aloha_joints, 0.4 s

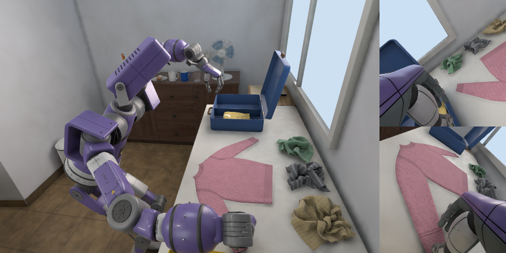R joints 98 45 -48 55 98 -89 -74, 599 -313 33, 0 0 -100, 21 98 0, 30, tips 15 24 124, 21 70 125, 4 70 125, -13 70 122. L joints 49 125 1 117 115 -56 22, 439 338 282, 0 0 -100, -100 7 0, 21, tips 15 -28 124, 21 -64 126, 4 -65 126, -13 -65 122. Torso joints 332. Base. Camera 589 -750 690, -23 84 -49, 97 22 -7
[0.851, 2.176, 0.021, 2.039, 2.006, -0.976, 0.389, 0.22, 0.015, -0.028, 0.124, 0.021, -0.064, 0.126, 0.004, -0.065, 0.126, -0.013, -0.065, 0.122, 1.717, 0.791, -0.835, 0.964, 1.709, -1.556, -1.290, 0.32, 0.015, 0.024, 0.124, 0.021, 0.070, 0.125, 0.004, 0.070, 0.125, -0.013, 0.070, 0.122, 0.332, 0.000, 0.000, 0.000]

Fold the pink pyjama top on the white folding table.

[0.851, 2.177, 0.022, 2.039, 2.006, -0.976, 0.389, 0.22, 0.015, -0.029, 0.124, 0.021, -0.065, 0.125, 0.004, -0.065, 0.126, -0.013, -0.066, 0.122, 1.711, 0.793, -0.833, 0.967, 1.709, -1.554, -1.291, 0.31, 0.015, 0.024, 0.124, 0.021, 0.070, 0.125, 0.004, 0.069, 0.125, -0.013, 0.070, 0.122, 0.332, 0.000, 0.000, 0.000]
